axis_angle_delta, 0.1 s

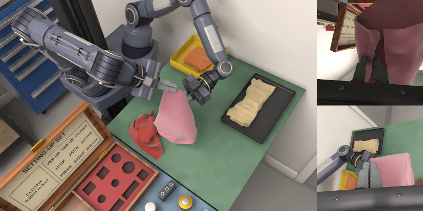R 534 -155 393, 44 57 -69, 22 -82 -53, 2. L 507 -115 220, -30 -94 -17, 95 -31 0, 14. Camera 889 -548 1091, -41 38 -83, 78 62 -10

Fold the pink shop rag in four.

right position: 0.0 0.0 0.0; gripper: 0.0
left position: 0.1 0.2 -1.0; rotation: 0.34 -0.82 0.46 0.1
